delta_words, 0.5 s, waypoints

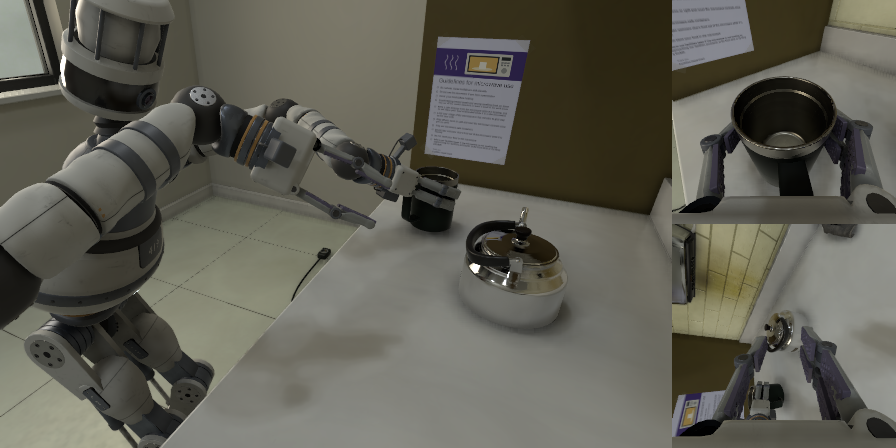R 45 216 498, 90 44 -3, -42 84 -35, 43. L 218 337 824, 82 41 41, 44 0 -90, 89. Camera 421, 1 45 89, 100 -2 0

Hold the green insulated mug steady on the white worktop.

R right 40 down 9 away 61 tipaway 8 cw 14 tipright 3 close 7 L left 11 up 8 near 6 cw 19 close 11
